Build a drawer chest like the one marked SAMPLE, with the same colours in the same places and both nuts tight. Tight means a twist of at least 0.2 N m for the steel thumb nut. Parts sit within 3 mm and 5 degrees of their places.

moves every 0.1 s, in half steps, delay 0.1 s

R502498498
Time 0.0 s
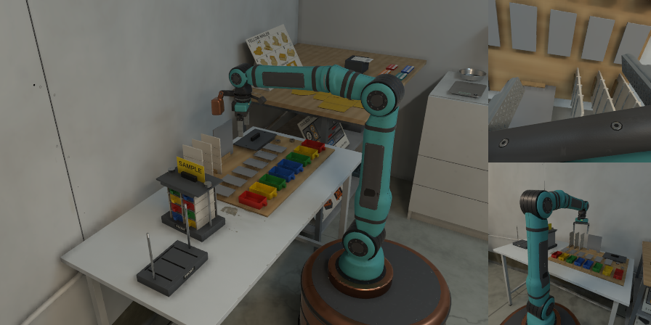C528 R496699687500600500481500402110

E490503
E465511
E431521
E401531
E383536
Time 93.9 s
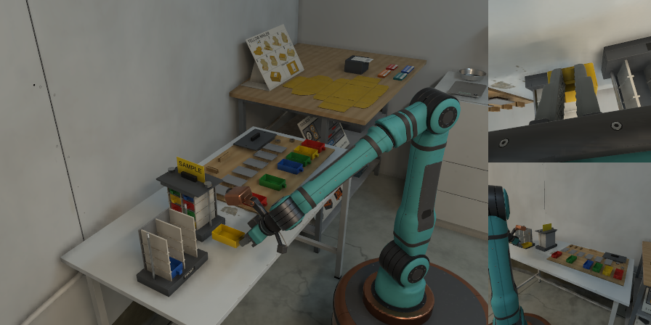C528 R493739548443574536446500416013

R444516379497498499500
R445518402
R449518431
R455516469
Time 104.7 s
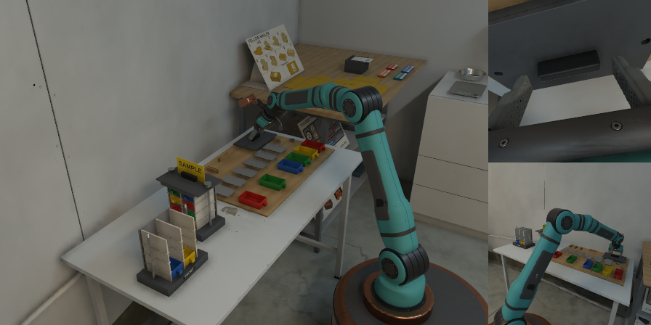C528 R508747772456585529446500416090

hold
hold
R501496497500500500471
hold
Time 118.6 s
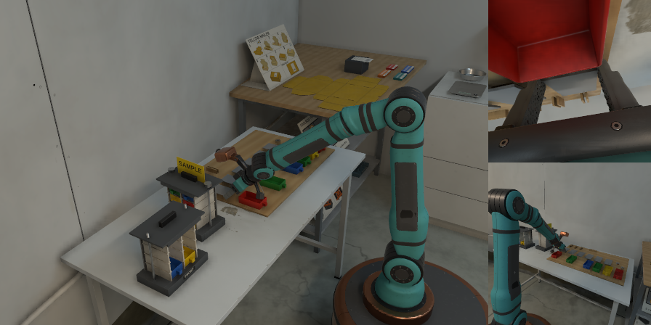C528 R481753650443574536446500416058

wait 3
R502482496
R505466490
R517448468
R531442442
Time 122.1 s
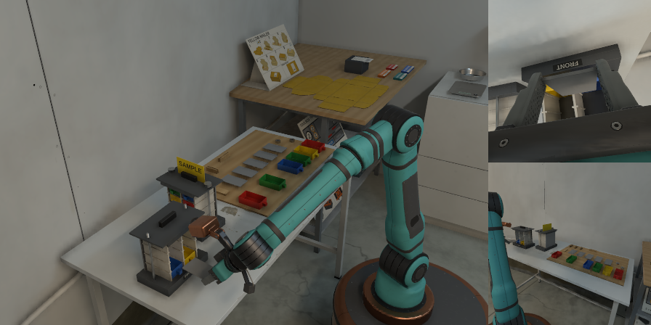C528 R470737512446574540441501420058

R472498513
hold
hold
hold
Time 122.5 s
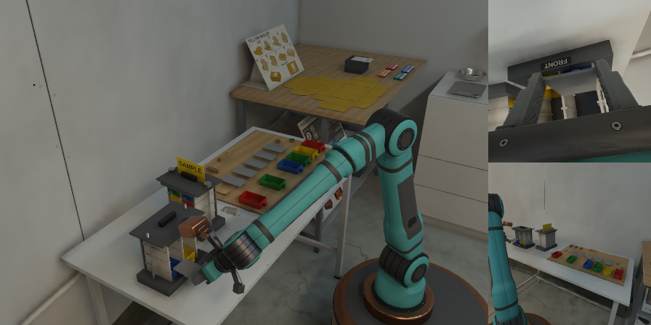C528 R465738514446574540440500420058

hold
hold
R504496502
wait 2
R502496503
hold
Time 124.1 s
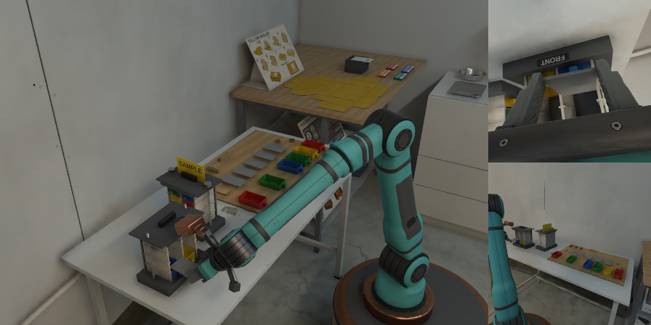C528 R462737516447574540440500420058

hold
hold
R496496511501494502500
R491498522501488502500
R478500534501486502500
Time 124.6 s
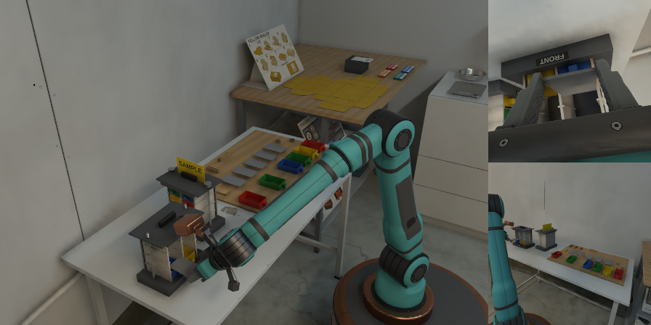C528 R461737517445574539443501418058

R466502539498488501500
R447508543
R438510544
R443512541
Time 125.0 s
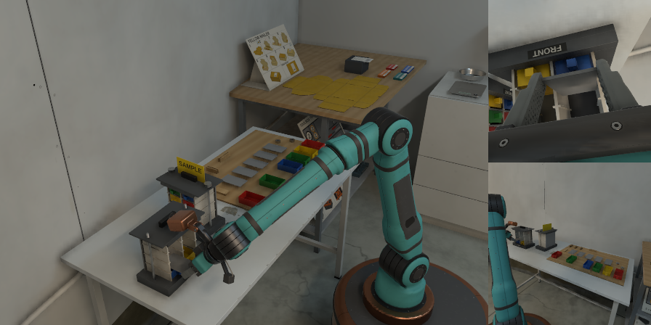C528 R453739524443574535447500415058

R457510529501500502500
R477508517
R493502507501500502510
R499498503500500500508
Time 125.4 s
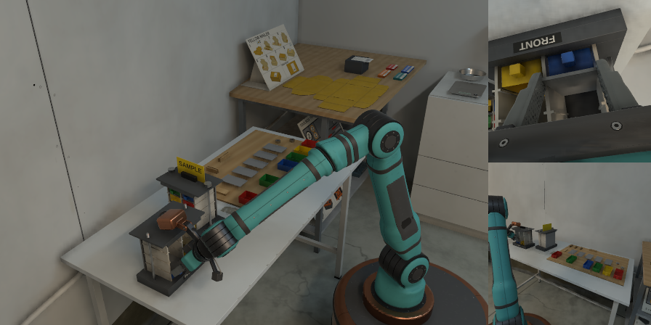C528 R447741527443574536447500415061

hold
hold
hold
hold
R513500494503500505500
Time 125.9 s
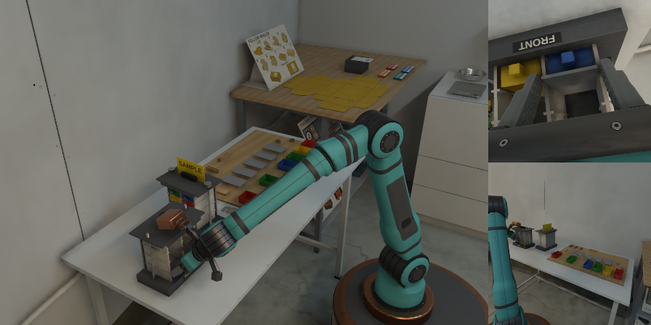C528 R447741527443574536447500415066

R523502488505500508500
R532504483507500512500
R533504484506500513500
R522504491
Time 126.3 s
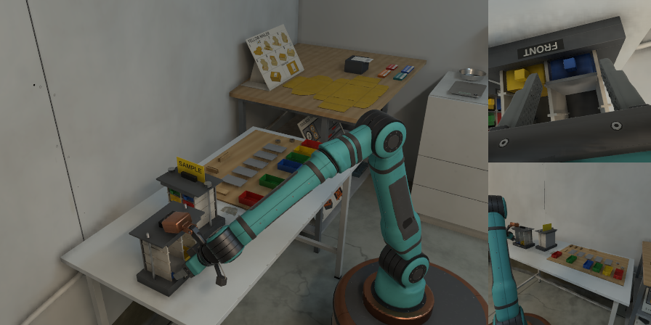C528 R451742525439569538447500415066

hold
hold
hold
R503496501500500500462
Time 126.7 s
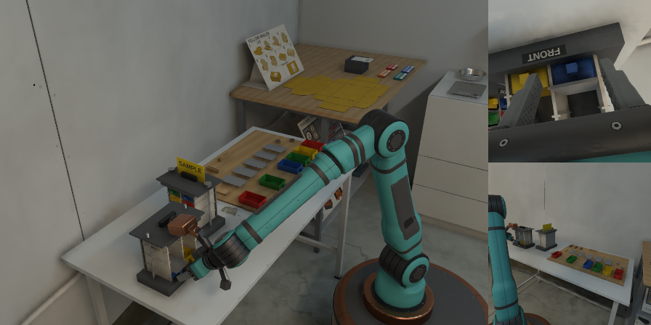C528 R452742524438568539447499415066

hold
hold
hold
hold
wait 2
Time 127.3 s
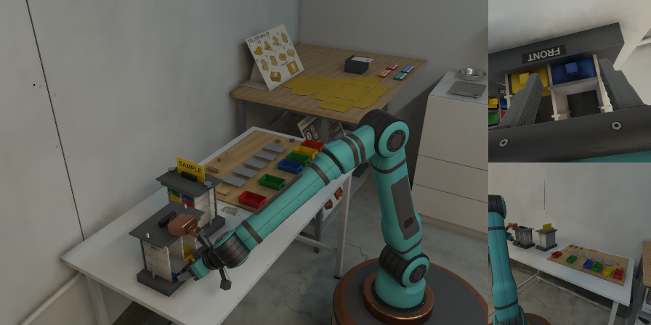C528 R452742524438568539447500415042

hold
R499498503
R489498509
R477498517
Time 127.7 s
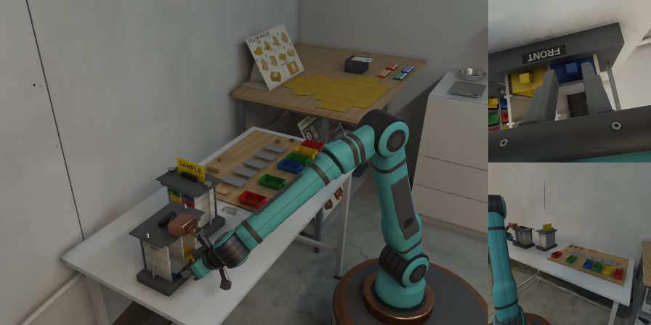C528 R452742524438568539447500415028

R469496522
R469496522500500500500
R479494516
hold
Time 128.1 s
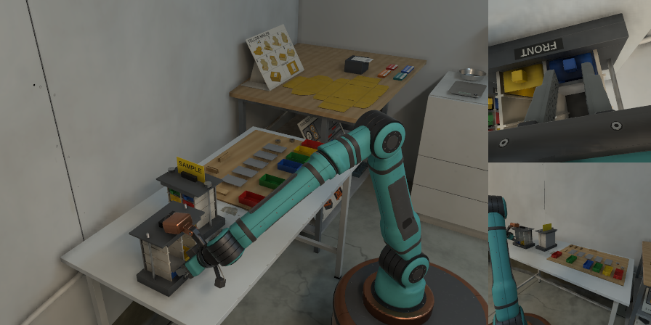C528 R447742527438568539447500415028

hold
hold
R513498494
R527498490
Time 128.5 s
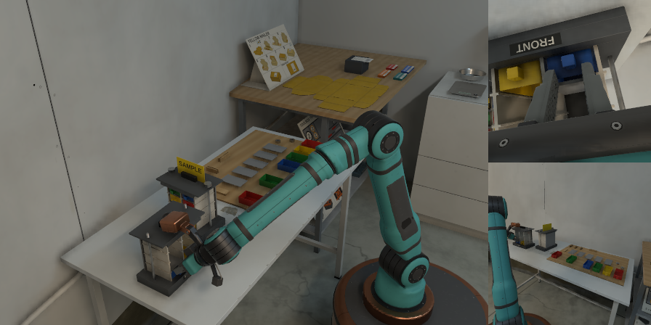C528 R446742528438568539447500415028

R547496499
R562494520
R570490555499500498500
R573490586498500497540
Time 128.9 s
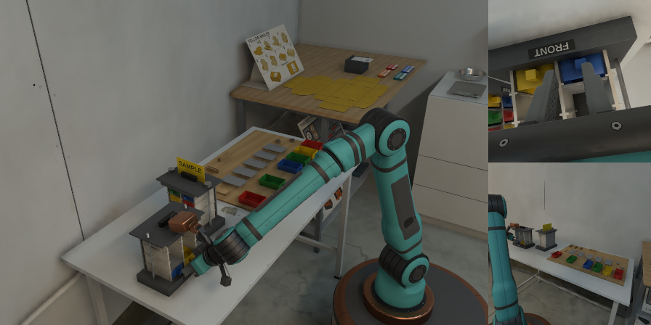C528 R455742530438568539447500415028

R571490609
R565490620
R560490623499502498500
R557490625498502497500
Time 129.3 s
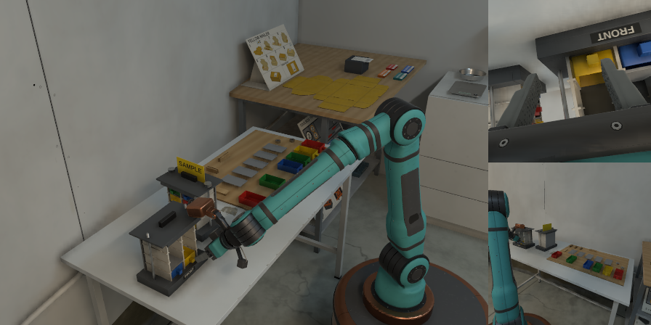C528 R466741550439569538447499415068

R555490626
R554488627
R551488626501500497500
R552488628
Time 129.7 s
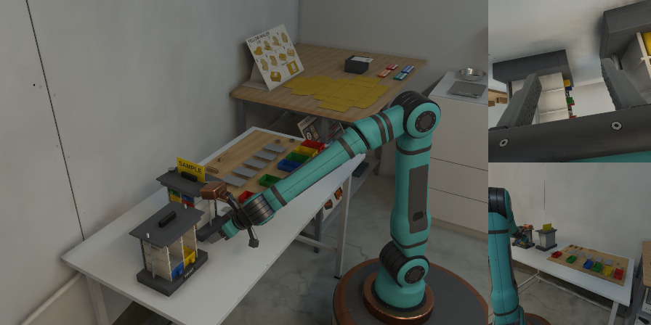C528 R475739571440571537447500415068

R554488627498502497500
R555488626
R557488625499502498500
R558490624501500497500
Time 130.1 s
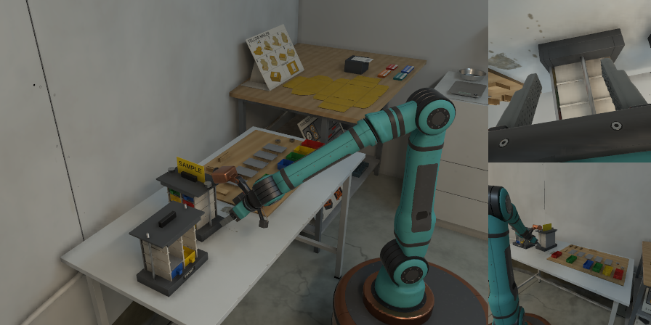C528 R484738593441572537446499416068

R550492627
R539494629499502498500
R528498631499502498500
R521500634499502498500
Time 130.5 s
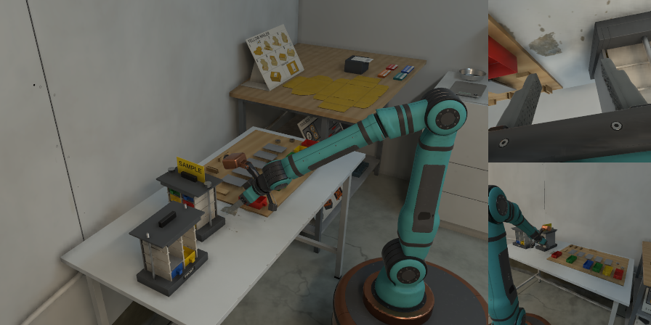C528 R491737615442573536446499416068

R518500636
R516502637501502497500
R514502638
R513502636
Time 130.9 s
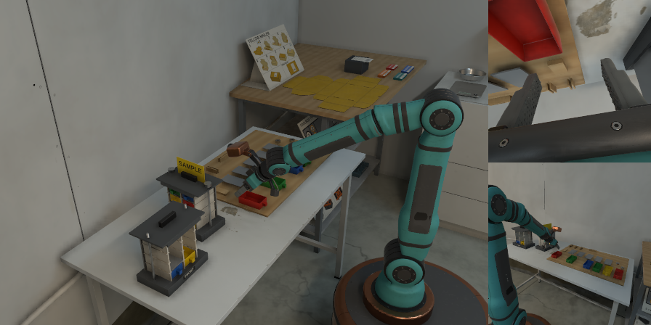C528 R494738638443574536446499416068

R511506636
R511508631
R507512614
R505518589
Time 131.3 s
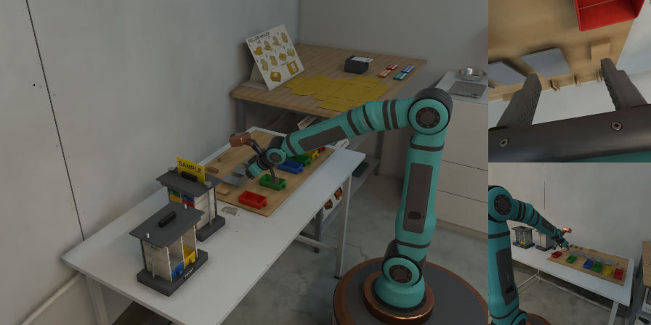C528 R496740660444574536446500416068

R500526555
R495528529
R496522512
hold
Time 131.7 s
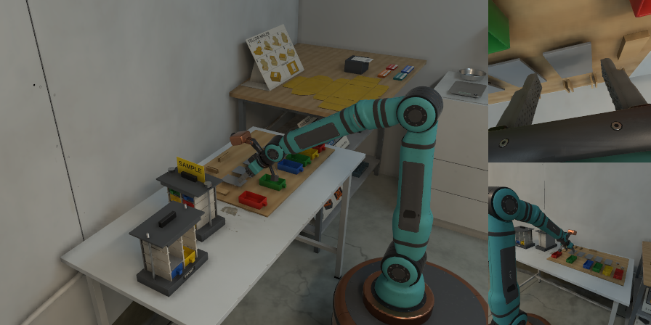C528 R495745668444574536446500416068

hold
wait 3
R501498497
R499498496
hold
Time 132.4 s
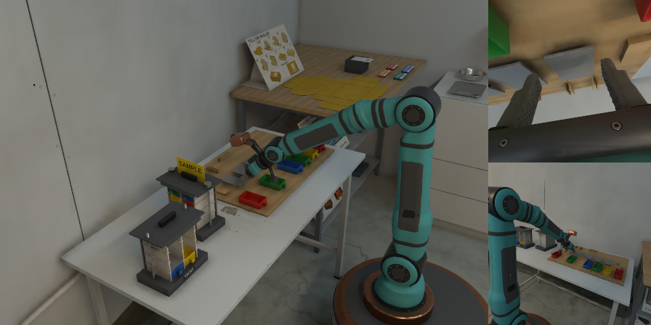C528 R495745668444574536446500416068

hold
hold
R497510502
R493526504
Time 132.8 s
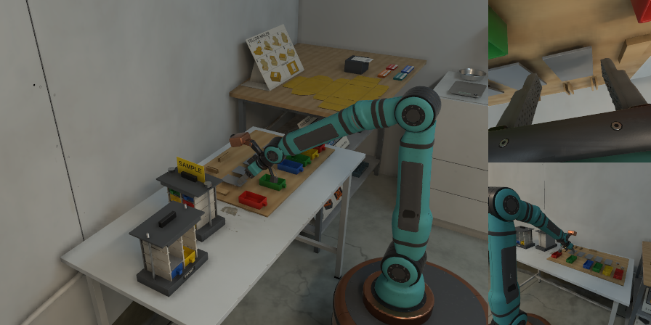C528 R495745668444574536446500416068

R490538507
R489538505500498500500
R492526503
hold
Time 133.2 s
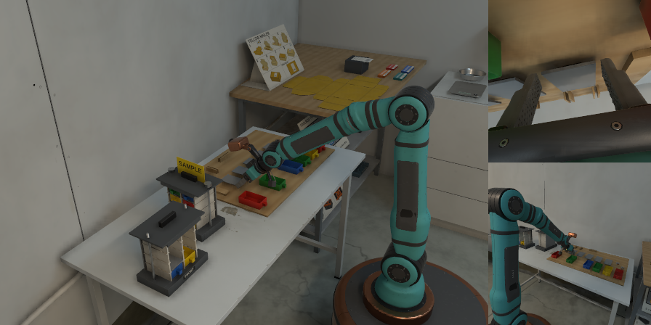C528 R493752669444574536446500416068

hold
hold
R502496499500500500481
hold
hold
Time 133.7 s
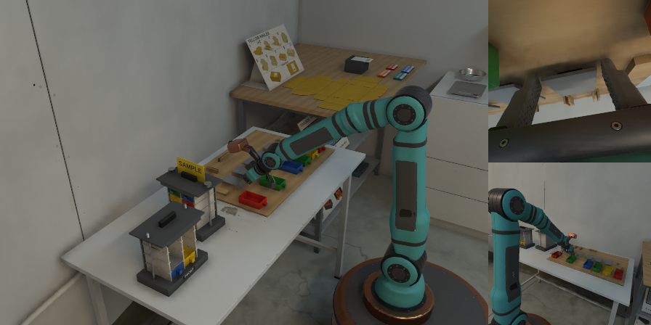C528 R493753669444574536446500416058

hold
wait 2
R501484497
R502468492
R505450471
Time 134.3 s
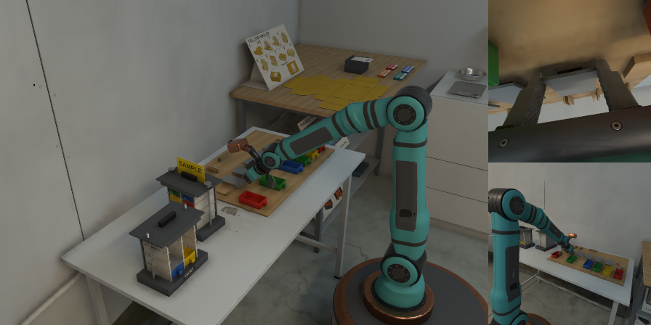C528 R493751669444574536446500416058

R509442444
R512444411500498500500
R515454386
R520468371
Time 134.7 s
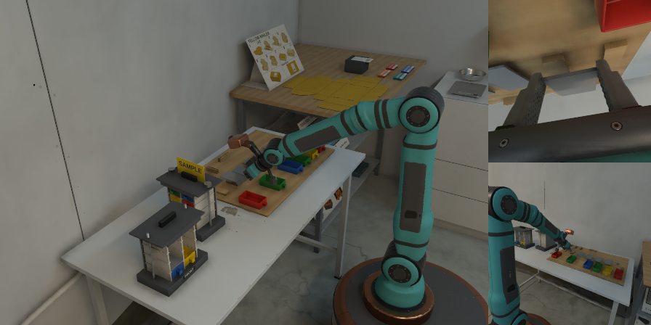C528 R494742656443574536447500415058

R522480366498498501500
R524486365498496501500
R524492365
R527494365
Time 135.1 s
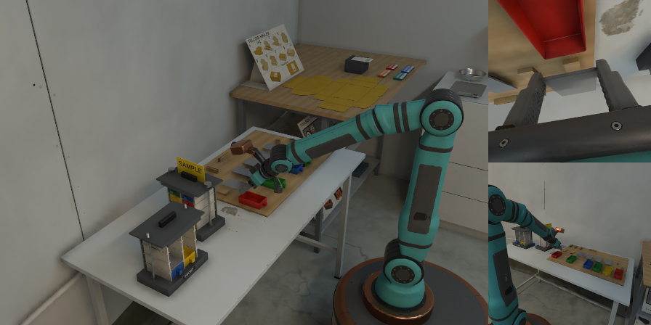C528 R498739633443574535448500415058

R531498366500498500500
R535500366500496500500
R539502368
R537504368
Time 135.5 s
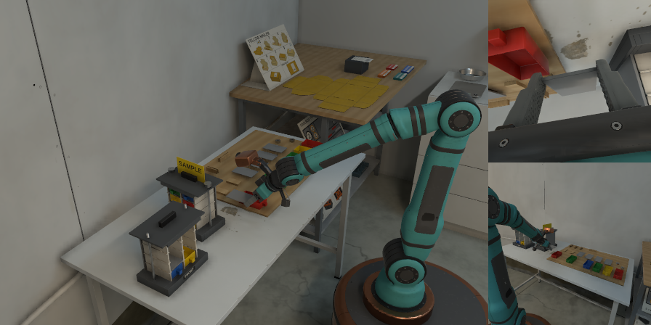C528 R504739611442574535449501414058

R534504368497496499500
R520504365
R504504365
R484502366
